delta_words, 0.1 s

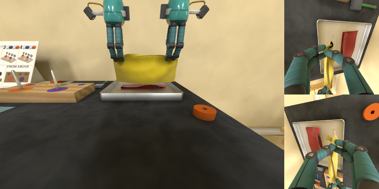R 97 -15 363, 0 96 29, 0 29 -96, 0, tips 0 2 143, 12 15 144, -12 13 146. L -80 -14 370, -1 96 29, 1 -29 96, 0, tips 0 -9 141, 12 -22 145, -12 -21 145. Base. Head 0 20. Camera 154, 0 34 94, 100 0 0

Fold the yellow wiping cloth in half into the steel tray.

R left 1 down 5 away 29 tipaway 4t500519487i500490496m500479491 L left 1 down 5 away 28 tipaway 4 open 1t500486490i500514495m500514495 B500500500
